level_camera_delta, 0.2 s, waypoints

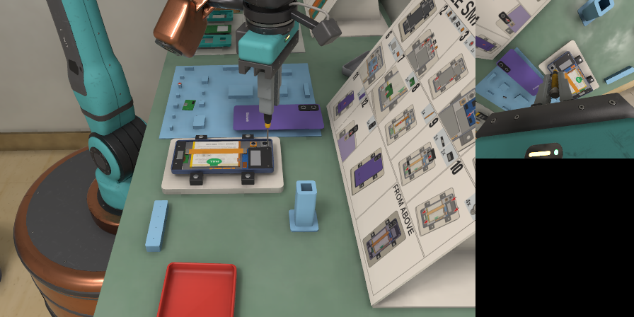R 34 384 565, 0 100 0, -41 0 -91, 15. Camera 1364, -2 66 75, 100 3 0

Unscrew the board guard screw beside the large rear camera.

R500505499500508500485
